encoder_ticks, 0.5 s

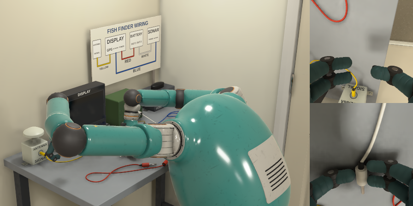R joints 96 39 -55 112 87 -91 -79, 399 31 2, -13 25 -96, -97 17 18, 15, tips 0 -17 129, 12 15 131, -12 15 130. L joints 105 109 -68 122 108 -73 -51, 448 330 99, 19 -18 -96, 2 98 -18, 25, tips 0 21 130, 12 -21 131, -12 -20 130. Torso joints 358. Base. Camera -749 1293 869, 59 -73 -35, -78 -63 1
3141,2492,1420,3320,3039,1009,1154,15,0,-17,129,12,15,131,-12,15,130,3244,3293,1277,3441,3281,1219,1466,25,0,21,130,12,-21,131,-12,-20,130,358,0,0,2048

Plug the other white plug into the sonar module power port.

3141,2492,1421,3320,3043,1007,1157,0,0,-13,127,12,9,128,-12,9,128,3244,3293,1277,3441,3282,1218,1467,25,0,22,130,12,-21,130,-12,-21,131,358,0,0,2048
